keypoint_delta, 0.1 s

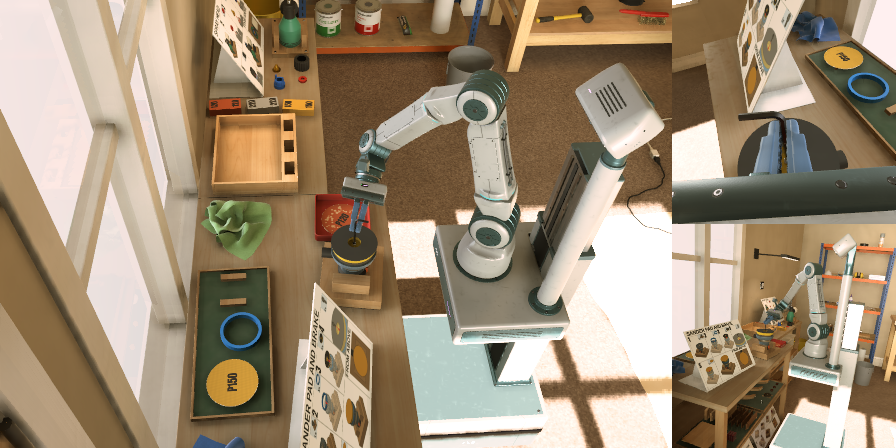R 82 1301 1082, -23 50 -83, -97 0 26, 5. Base. Camera 1530, 2 77 64, 100 -2 0

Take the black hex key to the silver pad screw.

R501504500495500501504500499
